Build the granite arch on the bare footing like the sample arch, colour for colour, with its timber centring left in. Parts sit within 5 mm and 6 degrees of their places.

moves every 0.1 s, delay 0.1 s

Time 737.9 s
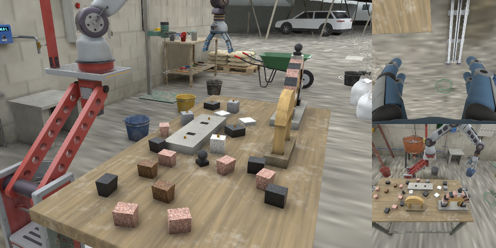C520 R546546669501600500411500545126t518426647i518574647m482574647r482426647e470441629

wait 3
R500499499e499500501
hold
Re498501502
Re497501502
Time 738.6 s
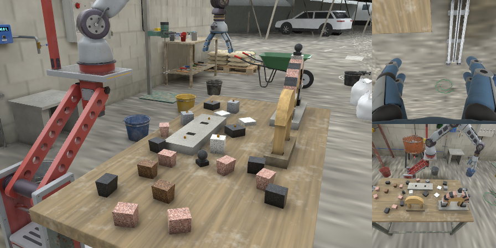C520 R546546669500600500411500545126t518426647i518574647m482574647r482426647e470441630

Re497503503
Re496503502
Re496504502
Re496505503
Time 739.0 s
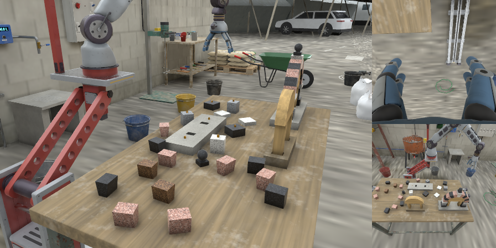C520 R546546668501600500411501545126t518426647i518574647m482574647r482426647e469442630

Re495506503
Re495508503
Re494509503
Re494510503
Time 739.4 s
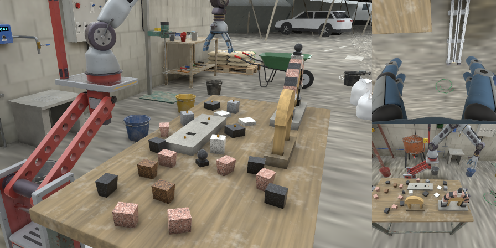C520 R546546668501600500411500545126t518426647i518574647m482574647r482426647e467445631

Re494511502
Re494512503
Re494513502
Re494513502
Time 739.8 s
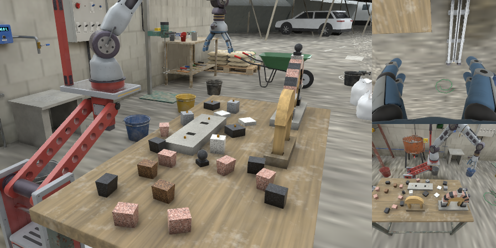C520 R546546668501600500411501545126t518426647i518574647m482574647r482426647e465449632

Re495514502
R500499501e495514502
R500500501e495515502
Re495515502
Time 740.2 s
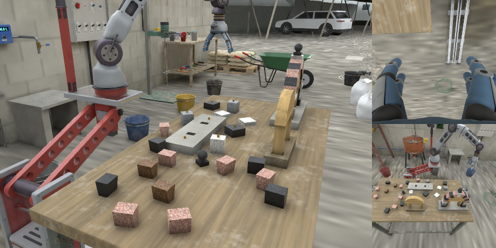C520 R546546669501600500411500545126t518426647i518574647m482574647r482426647e462454633

Re496516502
Re496516502
R501500500e496515501
Re497513501
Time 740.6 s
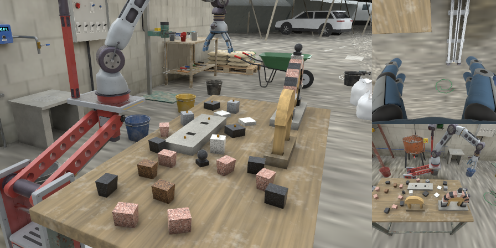C520 R546546668501600500411500545126t518426647i518574647m482574647r482426647e460461634

Re498511501
R500501500e498509501
Re499507501
hold
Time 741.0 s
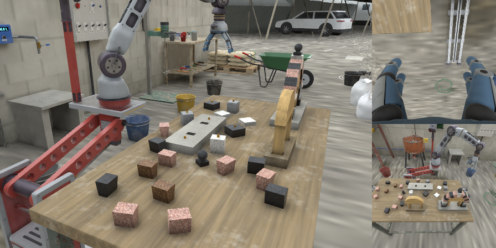C520 R546546668501600500411500545126t518426647i518574647m482574647r482426647e459465634

Re500504501
hold
hold
hold
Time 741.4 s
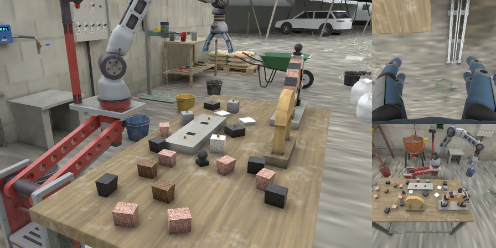C520 R546546668501600500411500545126t518426647i518574647m482574647r482426647e459467634

hold
hold
B496500498
B489500493
B480500487
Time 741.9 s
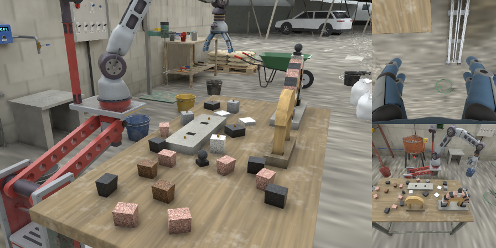C520 R546546668501600500411500545126t518426647i518574647m482574647r482426647e459467634

R500500500 B471500482
B462499477
B454498472
B447497468
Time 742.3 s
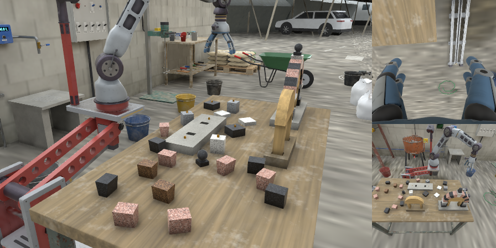C520 R546546651501600500413500549126t518426647i518574647m482574647r482426647e458467621

B441496464
B435494461
B431491458
B428489457
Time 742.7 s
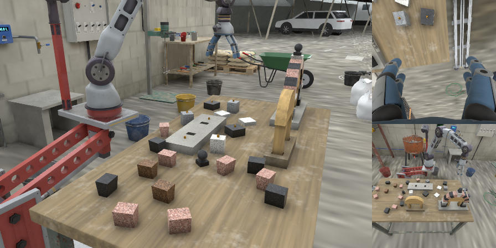C520 R546546612501600500418500558126t518426647i518574647m482574647r482426647e455467591

B426487455
B425484455
B427481454
B429480456
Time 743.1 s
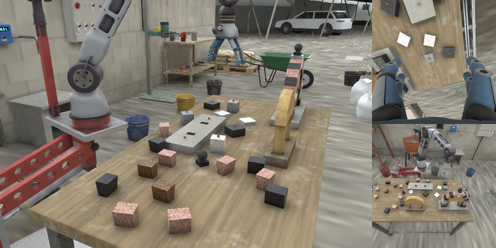C520 R543546561501600500426500567126t518426647i518574647m482574647r482426647e450467552

B432479457
B436478460
B442477462
B449478466
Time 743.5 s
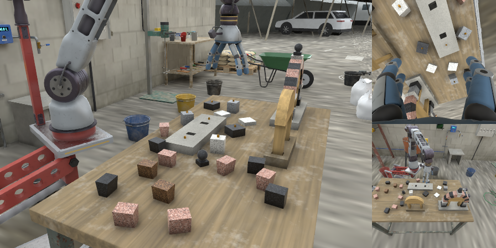C520 R538546511501600500435500576126t518426647i518574647m482574647r482426647e444467513

B456480470
B463483475
B470485480
B478488485
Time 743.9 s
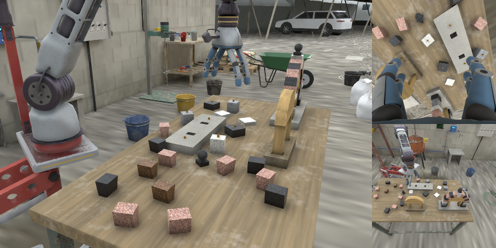C520 R532546475501600500442500581126t518426647i518574647m482574647r482426647e439467485

B486492490
hold
hold
hold
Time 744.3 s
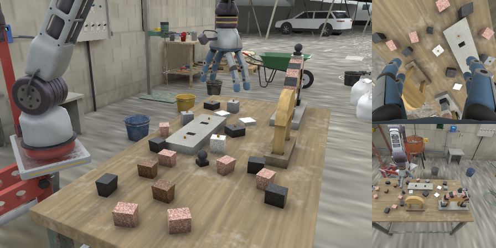C520 R529546461501600500444500583126t518426647i518574647m482574647r482426647e437467474

hold
hold
R502505505500501500500t500502500i500499500m500499500r500501500
R505510512500503500500t500505500i500495500m500495500r500505500
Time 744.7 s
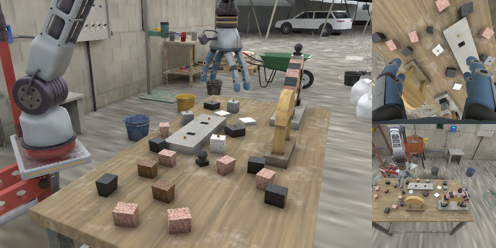C520 R529546462501600500444500583126t518426647i518574647m482574647r482426647e437467475

R509518522500511500500t500508500i500492500m500492500r500508500
R511523527500520500500t500510500i500490500m500490500r500510500
R512525529500528500500t500510500i500489500m500489500r500511500
R511524527500533500500t500508500i500489500m500489500r500511500
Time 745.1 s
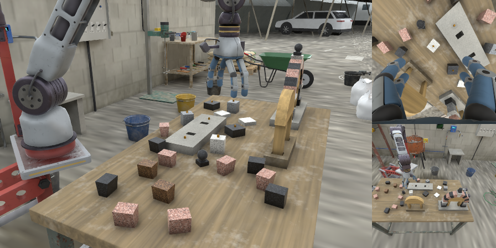C520 R533553471500600500461500592112t518436647i518564647m482564647r482436647e440469477

R511522526500536500500t500506500i500489500m500489500r500511500
R510521525500536500500t500505500i500489500m500489500r500511500
R510520524500536500500t500506500i500490500m500490500r500510500
R510520524500536500500t500507500i500496500m500496500r500504500
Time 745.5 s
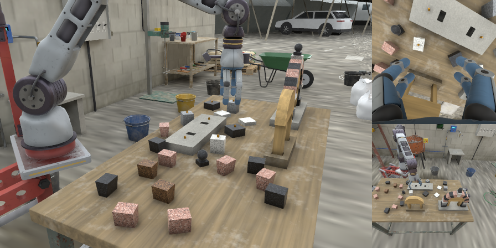C520 R537562481500600500509500600090t518445647i518551647m482551647r482449647e446472481

R511521524500536500500t500508500i500497500m500497500r500503500
R510521525500536499500t500501500i500494500m500494500r500506500
R510522524500536499500t500511500i500476497m500476497r500524497
R510522525500536500500t500499500i500500499m500500499r500500499
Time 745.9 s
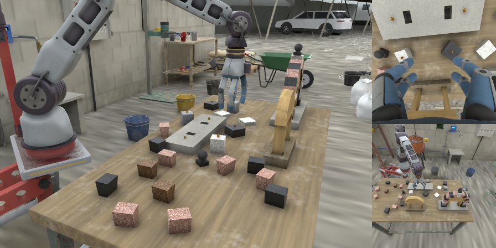C520 R542571491500600500556500583077t518451647i518545647m482545647r482455647e452477486

R511525525500535500500t500502500i500505500m500505500r500495500
R511527525500532500500
R508528520500523500500
R506525514501514500500i500502500m500502500r500498500
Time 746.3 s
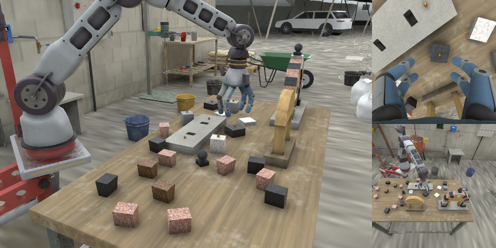C520 R546581501500600500587501549075t518454647i518545647m482545647r482455647e458483490

R503518507
R501512503500502499500
hold
R500501500
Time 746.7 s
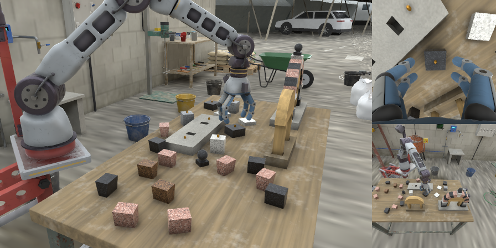C520 R547588504500600500591500542075t518454647i518545647m482545647r482455647e461487492

hold
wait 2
R500502501
R501505502
R501510503
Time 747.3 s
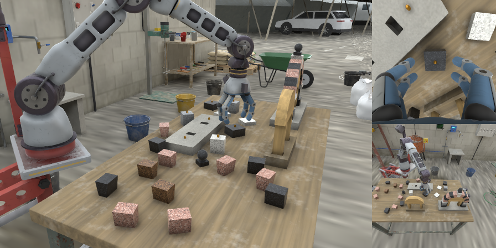C520 R547588504500600500591500542076t518454647i518545647m482545647r482454647e461487493

R501513503501500500500
R501516502
R501517501
R500517501
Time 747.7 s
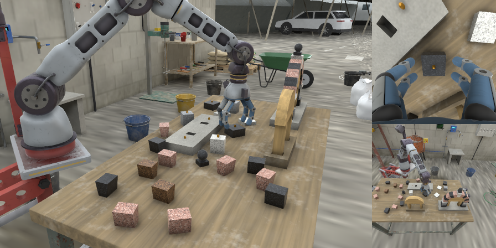C520 R548594505500600501591499542076t518454647i518546647m482546647r482454647e463489493

R499515500
R500511500
R500507500
R500503500
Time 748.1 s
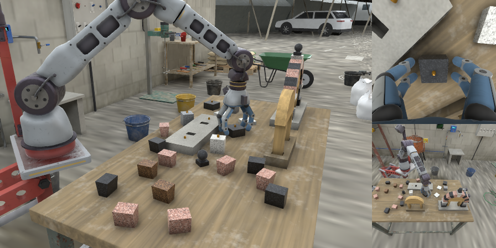C520 R548599505500600501591499542076t518454647i518546647m482546647r482454647e465491493

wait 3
Rt500503500i500497500m500497500r500503500
Rt500506500i500493500m500493500r500507500
Rt500509500i500490500m500490500r500510500
Rt500511500i500488500m500488500r500512500
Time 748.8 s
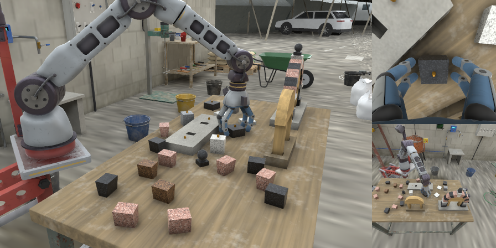C520 R547600505500600501591499542071t518456647i518543647m482543647r482457647e465491493

Rt500512500i500488500m500488500r500512500
Rt500504499i500494499m500494499r500506499
Rt500514496i500479495m500480495r500521495
Rt500526491i500463486m500463486r500538486
Rt500534487i500454479m500454479r500547479
hold
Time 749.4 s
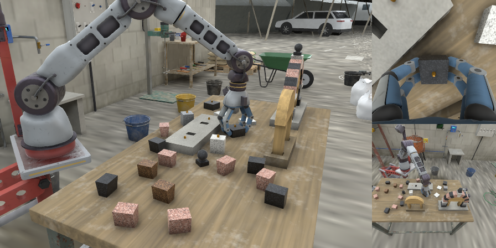C520 R547600505500600501591499542049t518467646i518533646m482533646r482467646e465491493

R500498500t500532488
R500494500
R500487500t500531488
R498478499
R491474495500502500500
